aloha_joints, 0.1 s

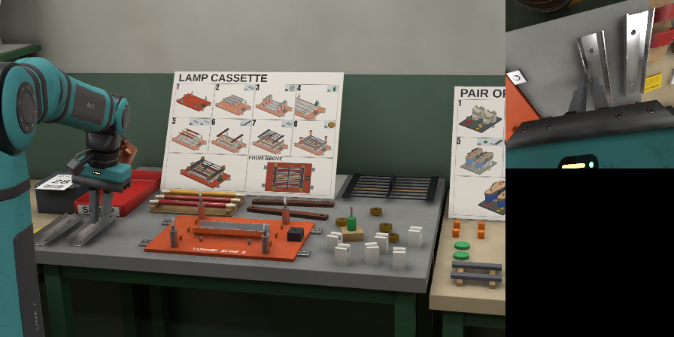R joints -28 -2 110 9 71 7, 545 292 35, -5 14 -99, -30 94 15, 14. Camera -598 -880 598, 79 54 -28, 55 -83 -4
[-0.486, -0.039, 1.926, 0.154, 1.232, 0.126, 0.12]

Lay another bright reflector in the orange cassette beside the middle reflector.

[-0.486, -0.033, 1.944, 0.155, 1.208, 0.122, 0.12]
